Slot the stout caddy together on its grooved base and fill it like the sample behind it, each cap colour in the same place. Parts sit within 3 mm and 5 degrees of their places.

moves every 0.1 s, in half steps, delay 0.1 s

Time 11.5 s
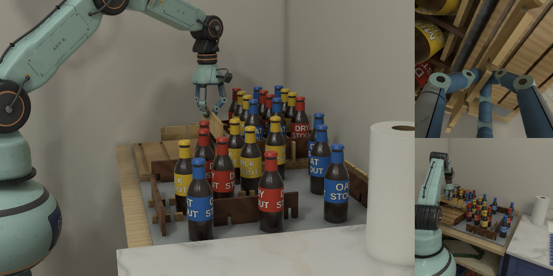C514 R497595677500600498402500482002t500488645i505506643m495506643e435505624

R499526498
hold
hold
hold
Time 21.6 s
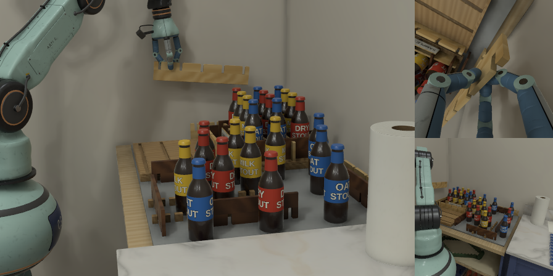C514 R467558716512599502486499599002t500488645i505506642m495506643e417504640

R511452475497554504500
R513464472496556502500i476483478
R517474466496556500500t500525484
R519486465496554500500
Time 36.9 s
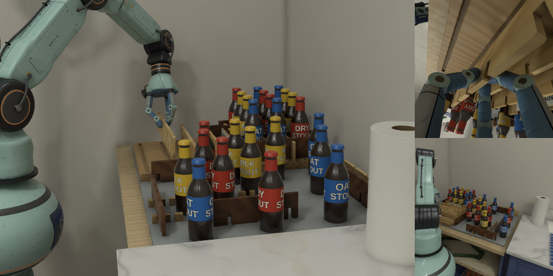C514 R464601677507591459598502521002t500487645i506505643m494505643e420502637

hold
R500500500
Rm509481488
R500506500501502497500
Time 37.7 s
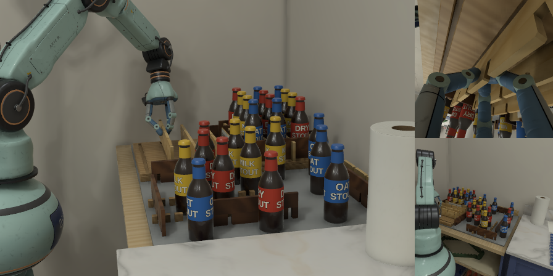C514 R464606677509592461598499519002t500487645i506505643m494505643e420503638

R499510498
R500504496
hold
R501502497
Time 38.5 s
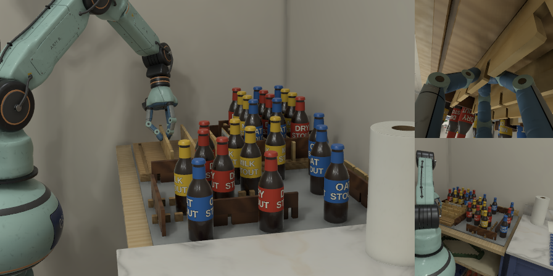C514 R464609676509591460598498519002t500487645i506504643m494504643e421504639

hold
hold
R500502500t500523485i489485489m508487492
Rt500508496i497494497m502495498
Rt500499500i501500500m499500500
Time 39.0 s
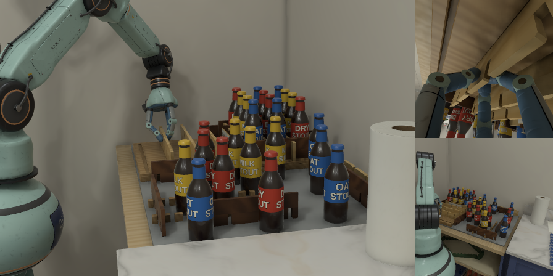C514 R464610676509591459598499519002t500487645i506505643m494505643e421506640

Rt500497500i503501500m497501500
Rt500496500i504502500m496502500
hold
Rt500498500i503501500
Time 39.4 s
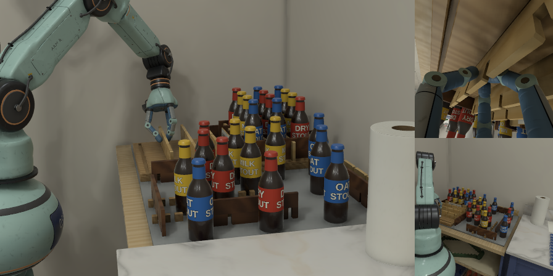C514 R464610676509591458598499519010t500483645i508506643m491506643e421506641

Ri505502501m496502501
Rt500499500i506503502m494503502
Rt500498501i506503503m494503503
Ri505502502m495502502
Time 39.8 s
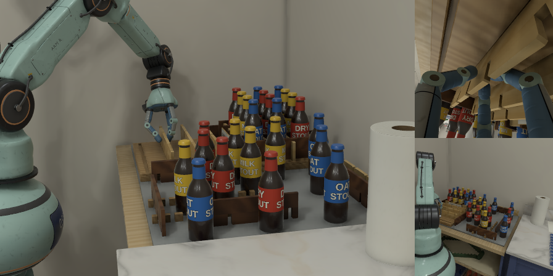C514 R464610676509591458598499519018t500481646i514509644m486509645e421506641

hold
hold
R500484500
R502466499m499500500
R507448492
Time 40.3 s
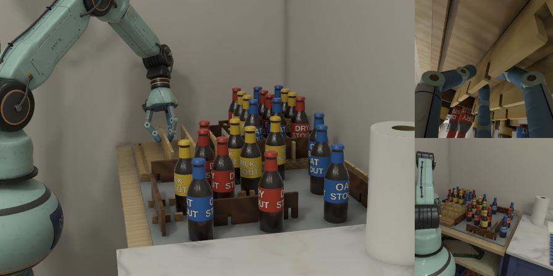C514 R464609676509590458598499519024t500480646i517510646m483510646e421505640

R519436480502502499500
R544432462505502497500
R566436443507502497500
R580448430512504497500
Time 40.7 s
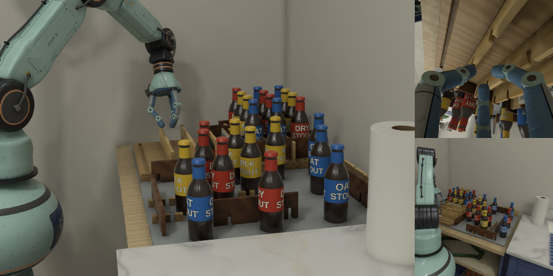C514 R469596672510591460598497518025t500479646i517510646m482510646e420498633

R584458424514504496500
R589466421515506493500
R587472422516506492500
R589476421517506494500
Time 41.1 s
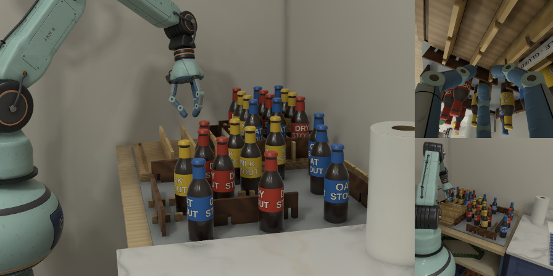C514 R488587656511595469599493514025t500479646i517510646m482510646e424492620

R591478420519506493500
R591478420519506493500
R590478418519506493500
R588478419519506493500
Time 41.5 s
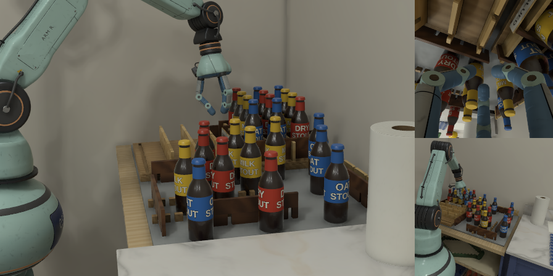C514 R508582640514597483599487508025t500479646i517510646m482510646e429490609

R588478419519506493500
R588478419519506493500
R589480421519506493500
R591478420518506496500
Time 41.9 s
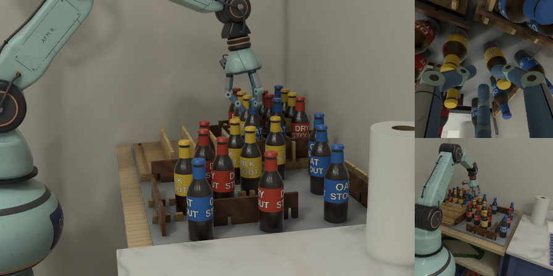C514 R527577622518598496598482501025t500479646i518510646m482510646e437493599

R590480418516506497500
R591484420515504495500
R591486420514504496500
R582492429512504497500
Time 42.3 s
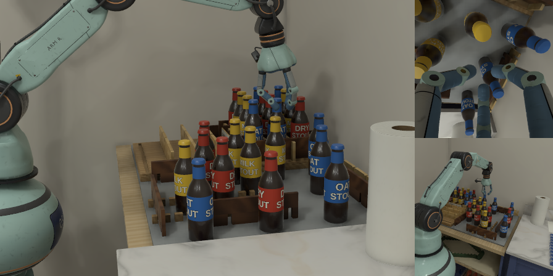C514 R548572605520598508598480495025t500479646i518510646m482510646e449503590

R571502443509504496500
R548514465
R526522481
R511514495500500500500
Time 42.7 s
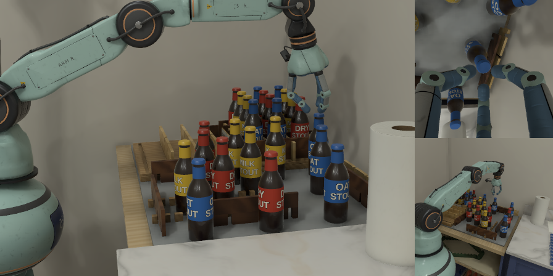C514 R562572593522597514597479491025t500479646i518510646m482510646e462522582

R504506498
hold
hold
R503516501t500493500i506503500m495503500
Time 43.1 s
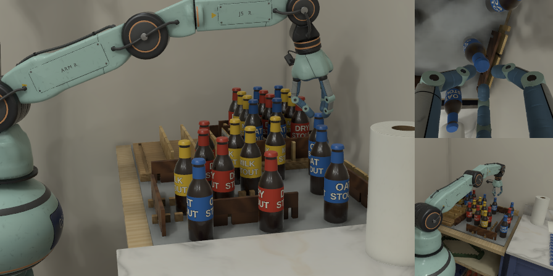C514 R564574592522597514597479491025t500479646i518510646m482510646e465527582

R504536500t500489500i510506500m490506500
R505554502502500499500t500490500
R508560503
R506554504
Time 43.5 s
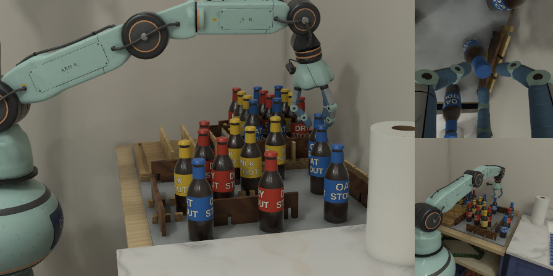C514 R565581592522596515597479491042t500470647i525515646m475514646e464527582

R504542505
R504522503
hold
hold
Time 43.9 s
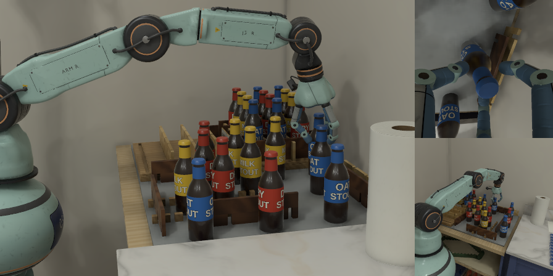C514 R566590593522596515597479491047t500468647i527516646m472516646e465529582

hold
Rt500512500i491494500m510494500
hold
Rt500512500i491494500m510494500
Rt500503500i490494500m510494500
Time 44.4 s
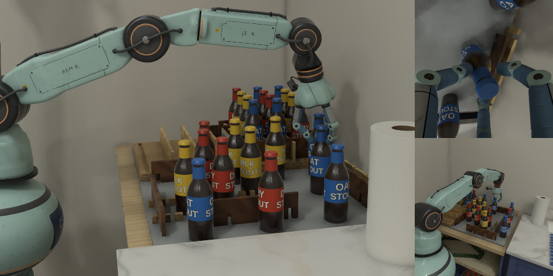C514 R566590593522596515597479491033t500477647i522513646m478513647e465529582

Rt500506497i492496496m508496496
Rt500517491i481490488m519489487
Rt500527483i471484477m530484476
Rt500526484i471484478m530484477
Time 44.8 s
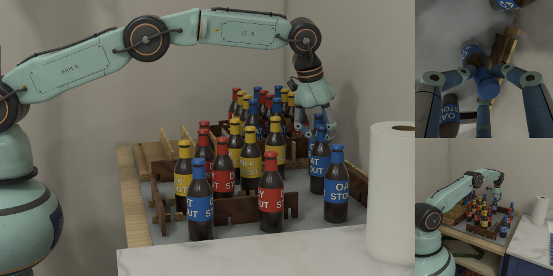C514 R566590593522596515597479491022t500481646i516509646m483509646e465529582

R497490499i473483479
R497478499
R489464501t500524486
R478454504498500501500
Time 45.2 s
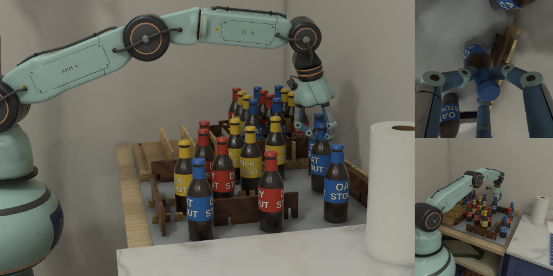C514 R566589593522596515597479491020t500482645i515509644m484509645e465528582

R458452513496500502500t500527483i470482475m532482473
R434460524495500504500t500528482i469481474m533481472
R425474528496500506500
R432490525498500505500
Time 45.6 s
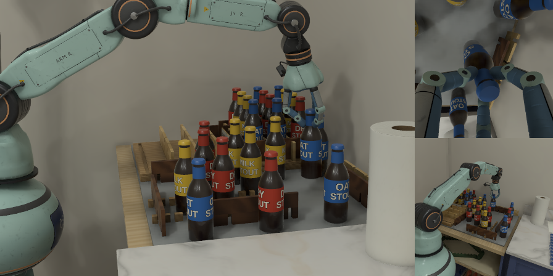C514 R557580596521597513598480491020t500482645i515509644m484509645e457513584

R453508517
R474520510499500503500
R490520502
R498508501
